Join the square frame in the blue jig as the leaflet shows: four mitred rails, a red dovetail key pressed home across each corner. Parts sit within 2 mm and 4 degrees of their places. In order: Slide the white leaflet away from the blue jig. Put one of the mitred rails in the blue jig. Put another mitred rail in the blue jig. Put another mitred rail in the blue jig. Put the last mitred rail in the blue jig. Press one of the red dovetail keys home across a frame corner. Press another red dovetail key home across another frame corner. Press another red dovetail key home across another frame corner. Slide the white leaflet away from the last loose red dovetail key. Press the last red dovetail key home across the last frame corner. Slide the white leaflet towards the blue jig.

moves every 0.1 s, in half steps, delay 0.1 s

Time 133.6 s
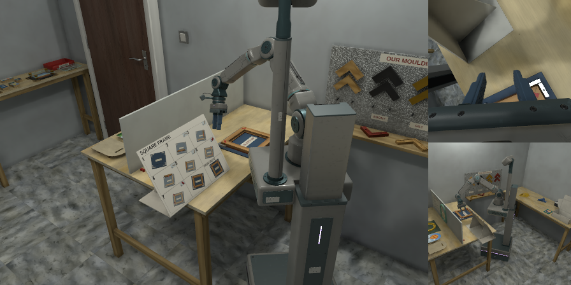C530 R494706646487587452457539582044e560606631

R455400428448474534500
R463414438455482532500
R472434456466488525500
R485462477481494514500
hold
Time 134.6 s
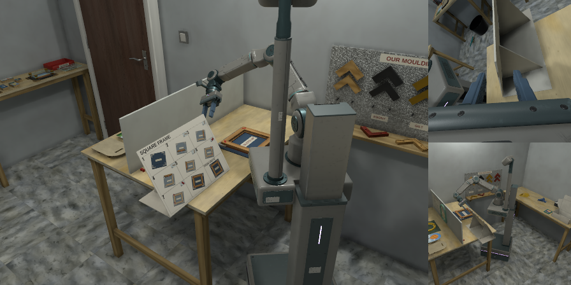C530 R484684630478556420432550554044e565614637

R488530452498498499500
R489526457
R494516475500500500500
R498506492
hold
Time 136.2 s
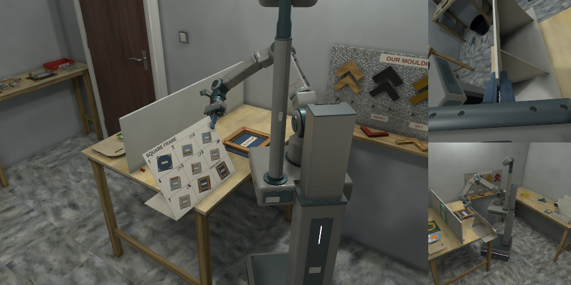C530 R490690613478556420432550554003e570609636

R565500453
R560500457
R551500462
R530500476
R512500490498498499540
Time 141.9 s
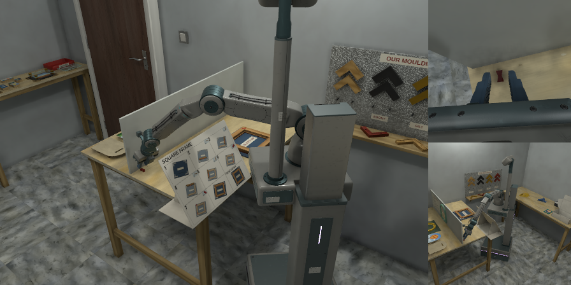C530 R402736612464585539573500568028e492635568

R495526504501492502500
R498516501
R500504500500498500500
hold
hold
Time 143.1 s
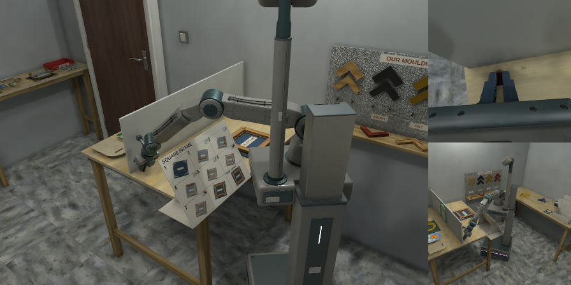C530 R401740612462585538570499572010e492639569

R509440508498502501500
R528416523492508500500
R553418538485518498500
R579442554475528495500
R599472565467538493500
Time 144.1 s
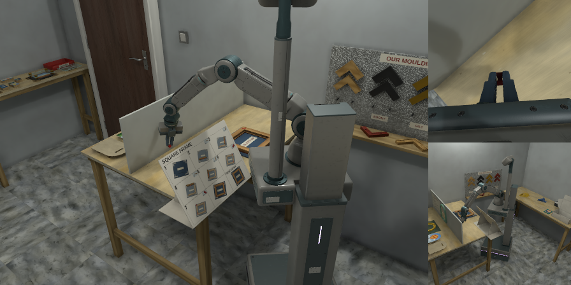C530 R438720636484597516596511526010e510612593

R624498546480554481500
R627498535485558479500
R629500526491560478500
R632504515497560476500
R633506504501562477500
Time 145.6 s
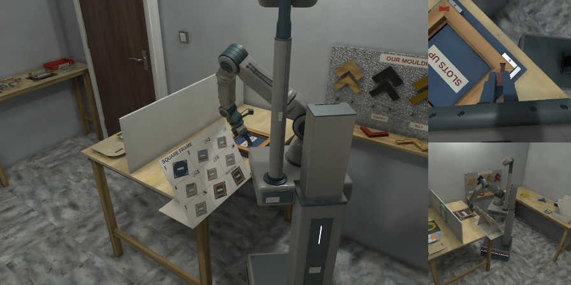C530 R541726637550586506517497401010e514601587

R518534499505506496500
R506512500
R500500500500500500500
hold
hold
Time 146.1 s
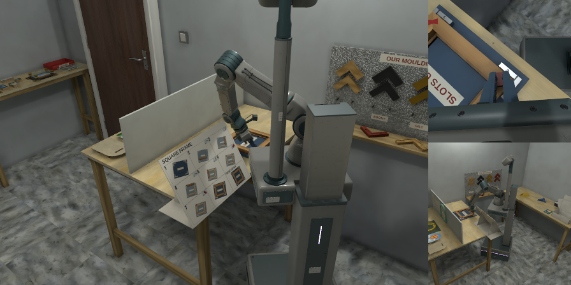C530 R545732637553585506512500401010e510607587

R500506500
R498510499
hold
hold
R502500499
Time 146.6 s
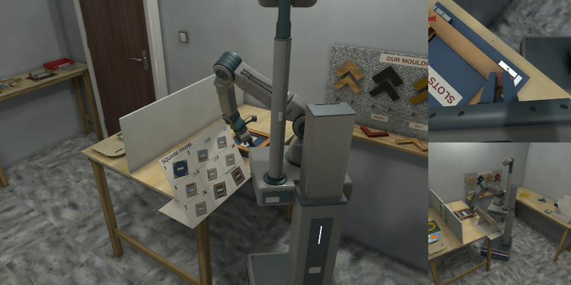C530 R544733637553585506512500401010e509608587

hold
R500502500498500501500
R500510500
R502520499
R502516499
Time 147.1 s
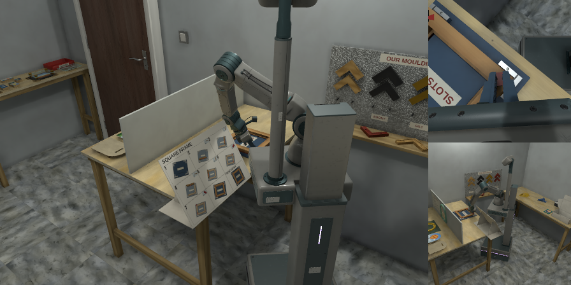C530 R544735637553585506512499401010e509609588

hold
R499506498
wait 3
R500500500500500500500
hold
hold
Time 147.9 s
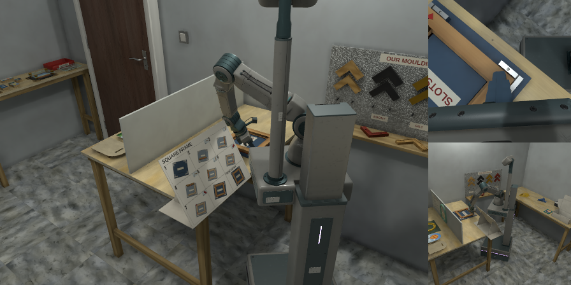C530 R545736637553585506512500401000e508610588

hold
hold
R500490500498500509500
R498482501498500521500
R498488501496500535500
R499500498494500542500
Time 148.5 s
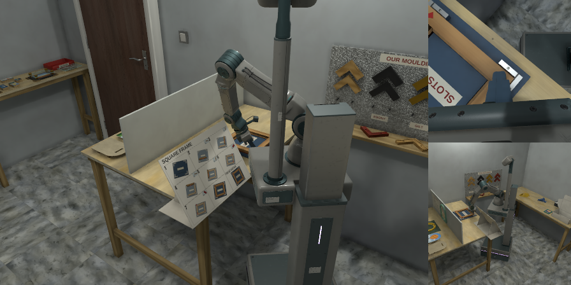C530 R544734637547588505512500401000e513605590

R498504499493500546500
R496502499495500547500
R496500499496500543500
R496498501496500535500
R498498501496500520500
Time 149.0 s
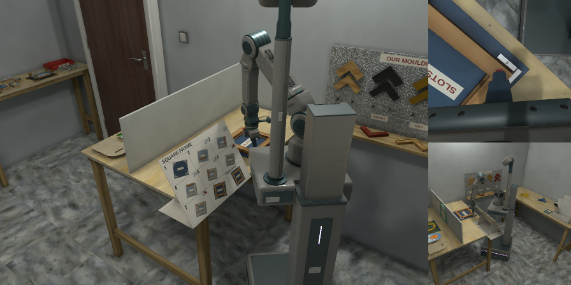C530 R543734636509600501512500401000e542592610

R500500500498502509500
R499510498
R499520498500500500500
R500522500
R500522500
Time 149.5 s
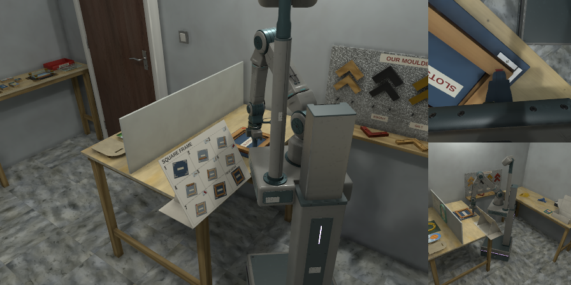C530 R543736636500600500512500401000e551592616

R500522500
R500530500
R500532500
hold
hold
R496498495496498499500
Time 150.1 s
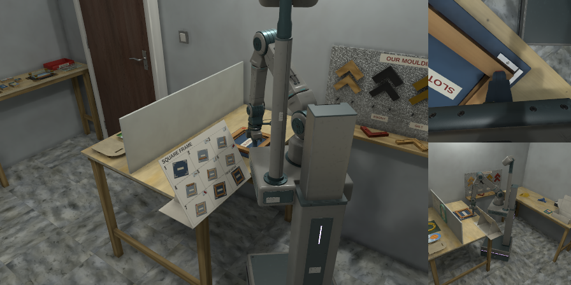C530 R543737637500600500512500401000e550593617

R490464486489494499540
R470432457471482502540
R452420429452472508529
R447436428442472522500
R450450438440476537500
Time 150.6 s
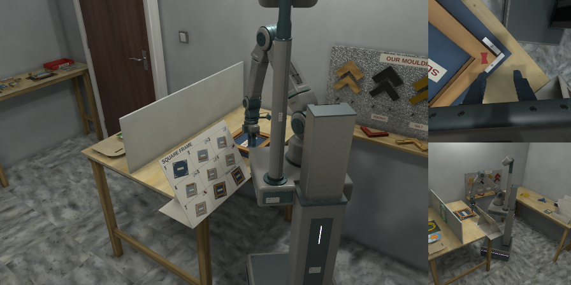C530 R537726628499598480524481405044e554587612

R456454442438482545500e590536569
R456452444440486549500
R455452449440490551500
R458454452443492553500
R467458460451494546500
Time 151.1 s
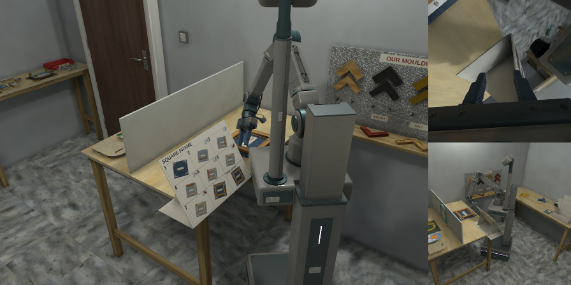C530 R525713612473568432553451431044e574596628

R474466470463496536500
R484482482479498521500
hold
hold
R500500500
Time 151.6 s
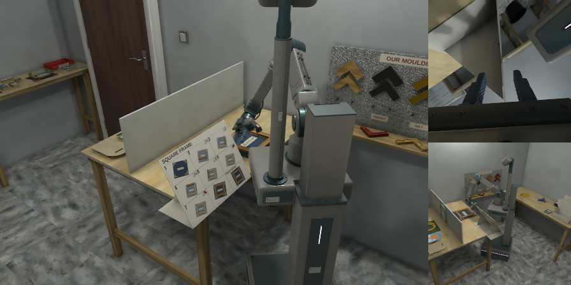C530 R519706606462538416568450447044e582609637

R499502496
R491508478
R483516457499500498500
R479520450
R480518454
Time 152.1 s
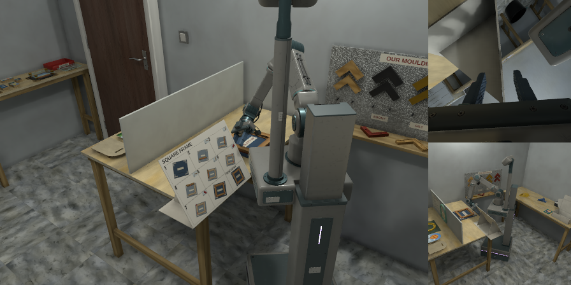C530 R516709600462538416568449447044e580609637

R487512470
hold
R500500500
R501498502500500500460
R500500500500500500460
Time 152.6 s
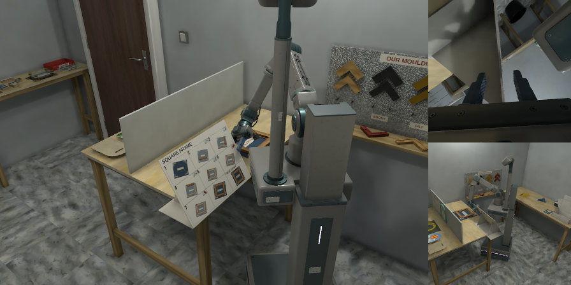C530 R514711595462538416568449447042e578611638

R500500500500500500473
hold
hold
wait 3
R499500523
R495500547
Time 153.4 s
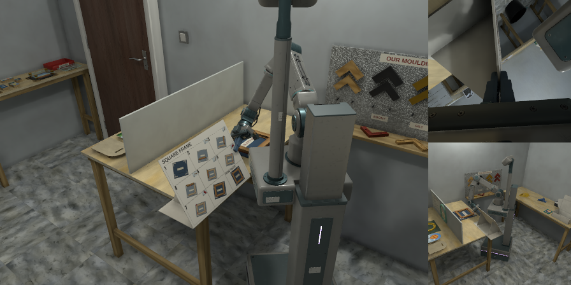C530 R514711595462538416568450447003e578611638

R494500562
R493500567
R493500569
R493500569
R493500569
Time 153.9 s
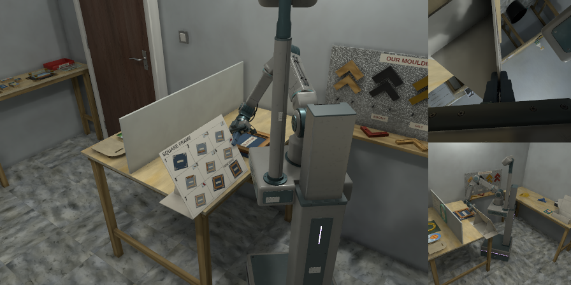C530 R513711610462538415568450447003e576614639

R493500569
R493502567e502528512
R493500567e500530513
R494500562
R493500552
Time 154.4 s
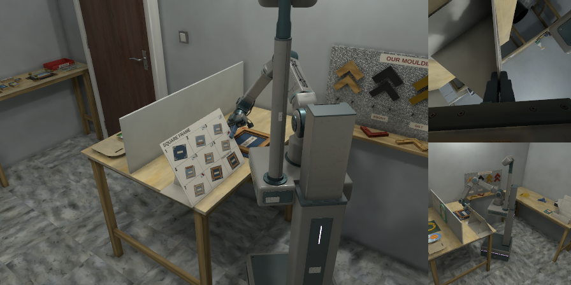C530 R511711629463538415568450447003e575621642

R497500530
R499500511500502500540
R500500500500502500540
R499500498500502500536
R500500500
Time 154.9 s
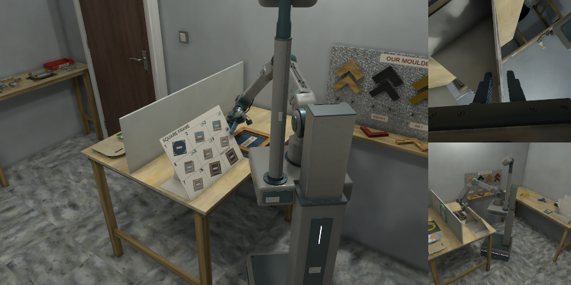C530 R510711636462538416568450447039e574624643

R503498503
R510492520
R517484537
R521482542
R518482539
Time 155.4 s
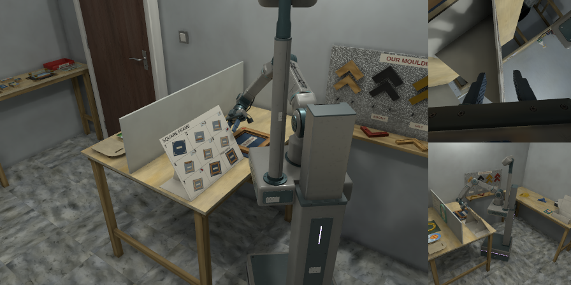C530 R512709640461538416568450446044e575624643

R511488524
R505496509
hold
hold
hold
hold
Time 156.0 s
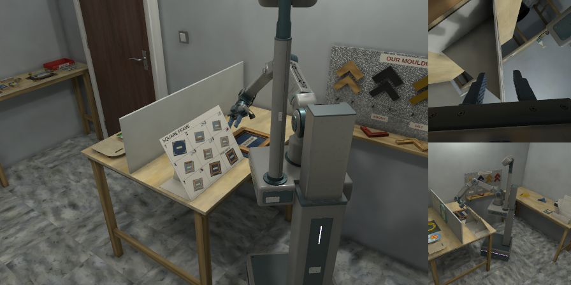C530 R515706646461538416568450446044e576625644

R498500499
hold
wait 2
R508486506513500494540
R517472514527500486540
R525458522542500481540
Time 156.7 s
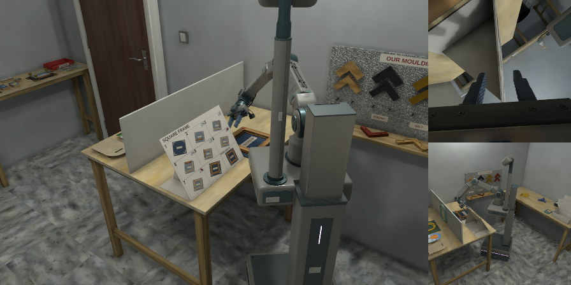C530 R515706646462541417567450445046e576622643

R529452527549500477513
R527454527544500481500
R521466521533500486500
R512482511518500490500
R503494503
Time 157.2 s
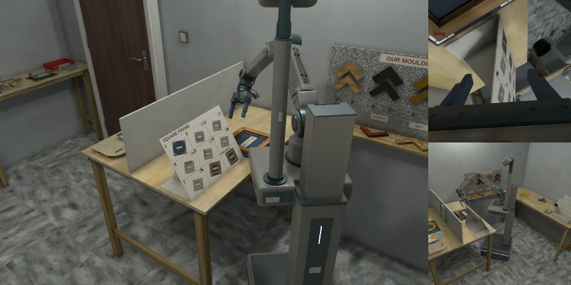C530 R521695652471574439559464428090e575598629

hold
hold
hold
hold
hold
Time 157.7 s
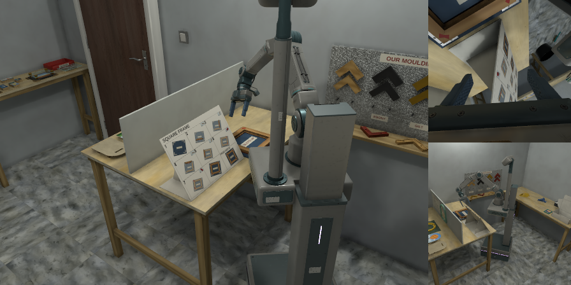C530 R522694653473576441559465427090e574596628

hold
hold
hold
hold
hold
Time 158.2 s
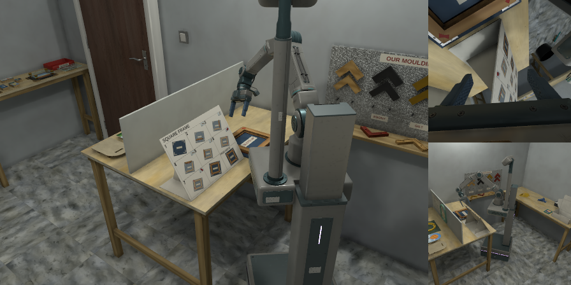C530 R522694653473576441559465427090e574596628

done
